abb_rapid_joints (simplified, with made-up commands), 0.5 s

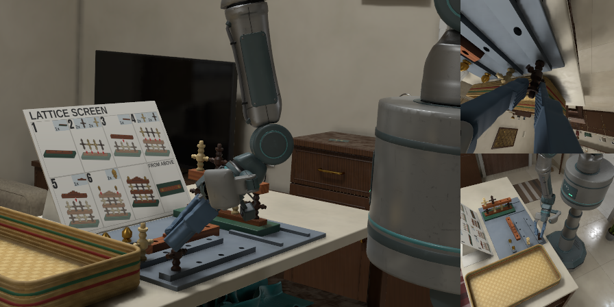R joints -5 71 124 -30 -56 -10, 496 144 940, 51 46 -73, -66 75 1, 17. Torso joints 471. Base. Camera -258 1245 1329, 50 -85 -17, -86 -51 5
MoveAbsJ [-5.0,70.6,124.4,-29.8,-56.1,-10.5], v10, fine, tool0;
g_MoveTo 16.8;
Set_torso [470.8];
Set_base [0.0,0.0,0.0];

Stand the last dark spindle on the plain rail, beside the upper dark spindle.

MoveAbsJ [-7.3,60.4,132.6,-22.9,-55.2,-7.0], v150, fine, tool0;
g_MoveTo 0.0;
Set_base [0.2,-0.2,0.0];
